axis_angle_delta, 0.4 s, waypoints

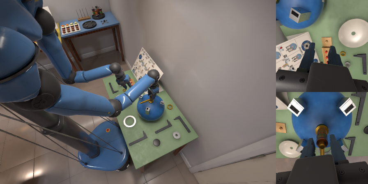R 541 -44 250, -1 0 -100, 16 -99 -1, 36. L 412 113 249, 28 -9 -96, -84 45 -29, 33. Base. Camera 257 -518 1046, 21 56 -80, 92 -40 -4

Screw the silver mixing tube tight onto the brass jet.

right position: -0.7 -0.2 3.3; rotation: 0.14 -0.96 0.23 2.1
left position: -0.4 5.2 -3.5; rotation: -0.18 0.28 0.94 14.2
base: 0.0 0.0 0.0
